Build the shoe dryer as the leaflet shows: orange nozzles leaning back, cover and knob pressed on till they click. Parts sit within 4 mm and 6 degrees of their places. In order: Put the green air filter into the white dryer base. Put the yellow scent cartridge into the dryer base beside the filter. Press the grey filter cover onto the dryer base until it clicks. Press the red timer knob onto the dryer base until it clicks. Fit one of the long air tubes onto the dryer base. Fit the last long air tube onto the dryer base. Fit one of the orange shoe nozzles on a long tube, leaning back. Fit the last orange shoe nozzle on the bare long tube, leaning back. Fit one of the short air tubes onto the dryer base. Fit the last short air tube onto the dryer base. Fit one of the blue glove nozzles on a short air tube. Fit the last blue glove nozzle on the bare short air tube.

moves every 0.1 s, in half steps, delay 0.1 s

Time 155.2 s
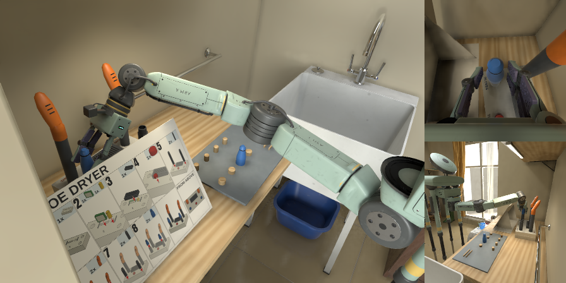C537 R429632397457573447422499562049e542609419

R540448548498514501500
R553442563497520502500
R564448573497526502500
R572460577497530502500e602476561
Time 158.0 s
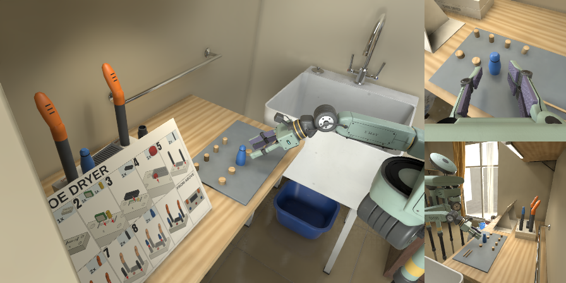C537 R546660451424564512515499599052e677626412

R498506501
hold
R500500500
hold
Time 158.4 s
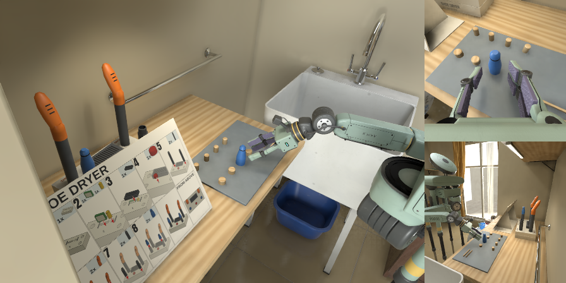C537 R546660452424564512515499599052e676626412

hold
hold
R493506500
R482516502499502498500
R466528504
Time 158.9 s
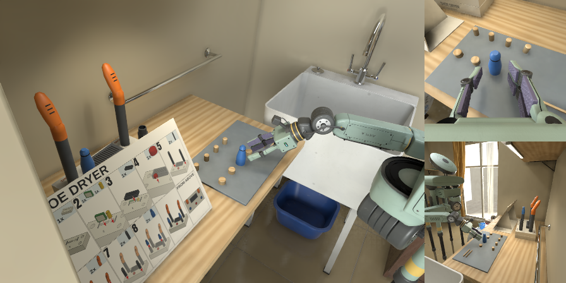C537 R544662452424564512515500599052e675625414

R457536505
R462532504
R476522504
R488510501
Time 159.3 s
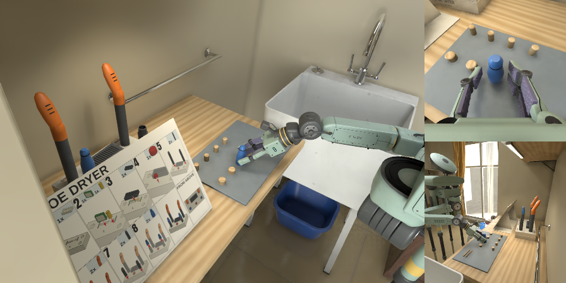C537 R537668453425565512516500599052e669627420

hold
R500500500
R500500500500500500460
R500500500500500500460
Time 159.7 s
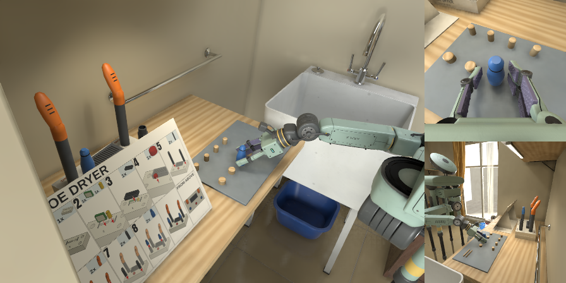C537 R536668453425565512516500599051e669627421

R500500500500500500460
R500500500500500500460
R500500500500500500463
hold
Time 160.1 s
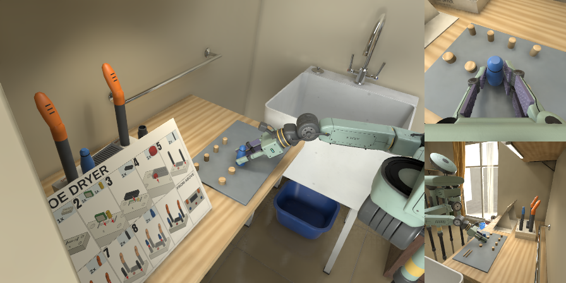C537 R536668453425565512516500599033e669627421

hold
hold
hold
hold
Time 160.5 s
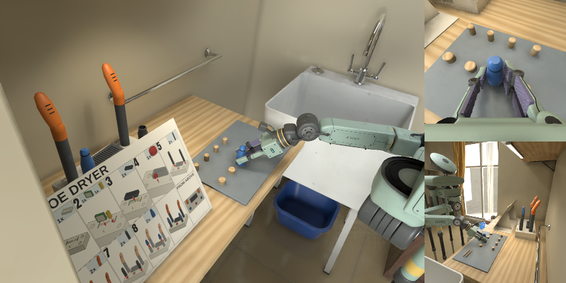C537 R536668453425565512516500599032e669627421

hold
hold
R500488500
R500470500
R493444500499498503500
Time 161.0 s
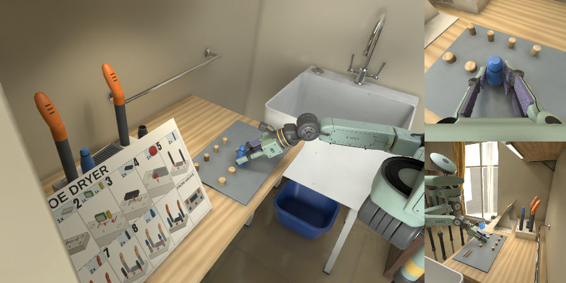C537 R536667453425565512516500599032e669626421

R482426498501496504500
R452422494501492509500
R426428490501490512500
R407438488501488516500
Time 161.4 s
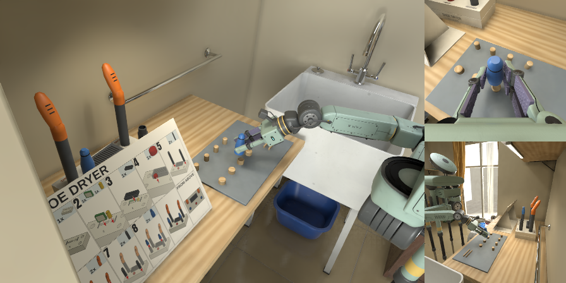C537 R529652452422561509512500599032e663621426

R402446487501488516500
R399454486501488516500
R395454487501488516500
R397460487500490514500
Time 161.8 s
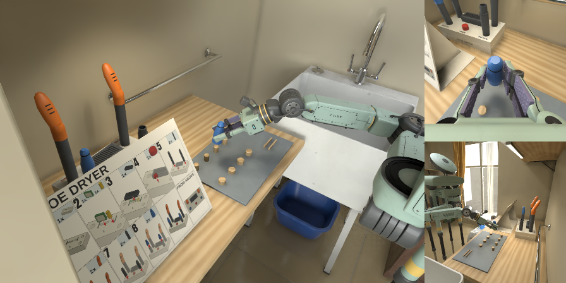C537 R509641449415553502503500600032e647621437

R395462487502490513500
R395464487501492512500
R393464488501492512500
R393466488500494510500
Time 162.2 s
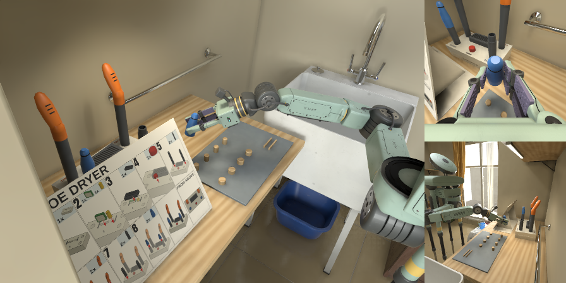C537 R487633446411546496495500600032e627620444

R393470488501494509500
R400474488500496507500
R411478490499498506500
R435486493501500504500
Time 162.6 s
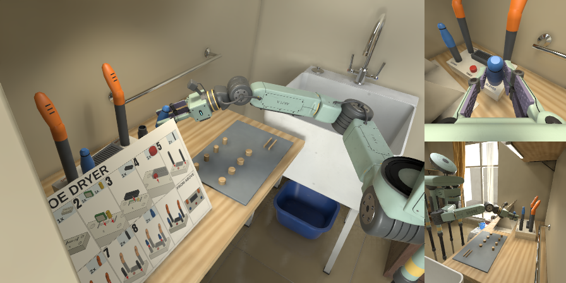C537 R465627444409541491491500600032e607619447

R462496497
R481500501501500502500
hold
hold
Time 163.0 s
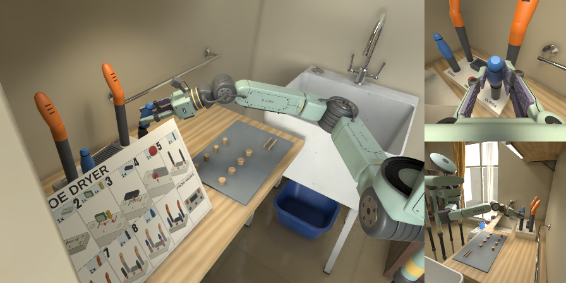C537 R457626443408539491490500600032e602618447

hold
hold
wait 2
R501508502499500503500
R501516502499500506500
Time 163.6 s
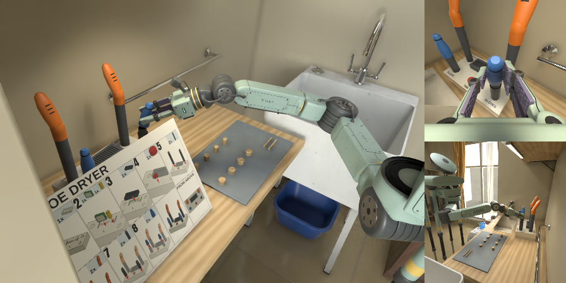C537 R458626443408539491490500600032e603619447

R499518503499500506500
R498512501
R493506500
R489502498
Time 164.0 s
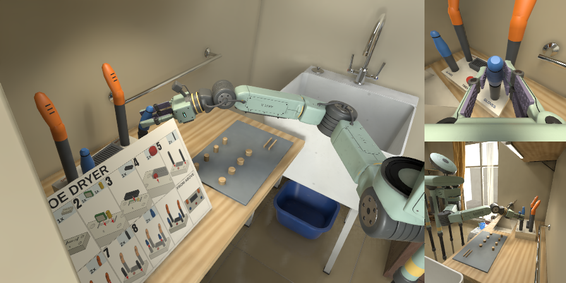C537 R457629443407536491490500600032e603622447

R487502499500500493500
R492504498502500484500
R492504498504500473500
R493506500505500468500
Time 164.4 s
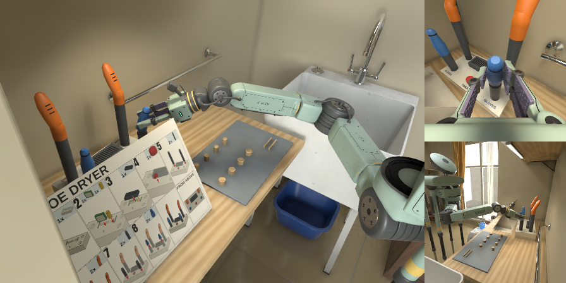C537 R455630443411546491490500600032e598617446

R494502499503500476500
hold
hold
hold
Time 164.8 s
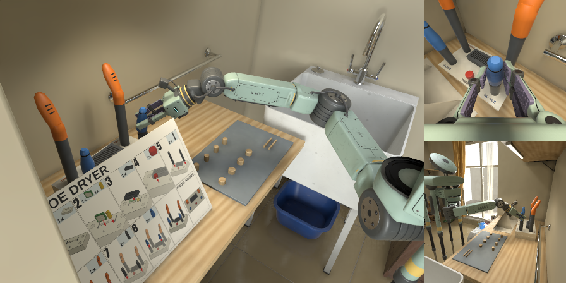C537 R454630443417555492490500600032e594611445

R497506499501500487500
R497510499502500474500
R496512498503500479500
R500514500
